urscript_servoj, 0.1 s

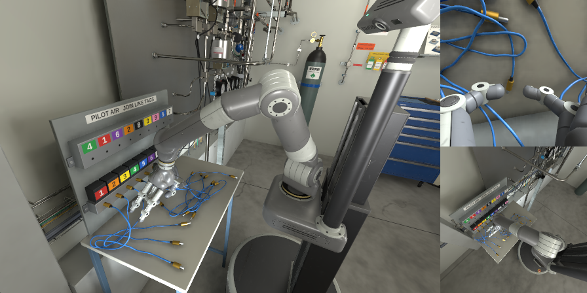R joints -67 34 -49 107 -131 -53 114, 555 263 772, 15 5 -99, 15 99 7, 30, tips 0 -27 158, 30 124 157, 0 26 160, -30 122 159. Torso joints 561. Camera 97 750 1353, 36 -82 -45, -90 -43 6
servoj([-1.1772, 0.5979, -0.8619, 1.8687, -2.2807, -0.9163, 1.9882])
rq_move(205)
set_thumb([0.000, -0.027, 0.158])
set_index([0.030, 0.124, 0.157])
set_middle([0.000, 0.026, 0.160])
set_ring([-0.030, 0.122, 0.159])
set_torso([0.561])

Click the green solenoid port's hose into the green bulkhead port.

servoj([-1.1652, 0.6133, -0.8493, 1.8739, -2.2684, -0.8981, 1.9699])
rq_move(219)
set_thumb([0.000, -0.023, 0.158])
set_index([0.030, 0.125, 0.156])
set_middle([0.000, 0.021, 0.160])
set_ring([-0.030, 0.126, 0.156])
